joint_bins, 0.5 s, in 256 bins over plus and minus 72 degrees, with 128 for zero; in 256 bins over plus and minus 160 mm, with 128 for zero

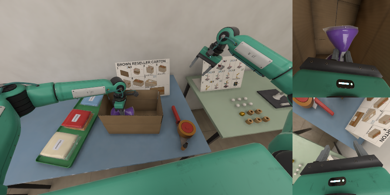R joints 74 67 -62 92 -87 88 70, 621 -438 314, 18 25 -95, 69 66 30, 80. L joints 83 22 -103 94 -87 81 -31, 524 53 118, -21 4 -98, -95 21 22, 15. Torso joints 670. Base. Head -11 49. Camera 133 -17 698, 64 -13 -75, -20 -98 0

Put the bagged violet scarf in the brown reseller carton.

128 128 128 128 128 128 128 185 118 126 124 118 120 120 122 20 128 128 128 128 128 128
